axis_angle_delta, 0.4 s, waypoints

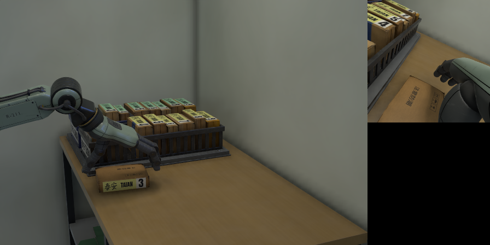R 510 -62 49, 7 20 -98, 97 -24 2, 115, tips 19 -33 136, 28 145 136, 5 145 137, -17 146 132. Base. Camera 68 -1221 521, 46 84 -27, 88 -48 -1

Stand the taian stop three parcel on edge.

position: 0.3 0.5 -2.7; rotation: -0.78 -0.23 -0.58 0.9; thumb: 0.0 0.0 0.0; middle: 0.0 0.0 0.0; ring: 0.0 0.0 0.0
base: 0.0 0.0 0.0
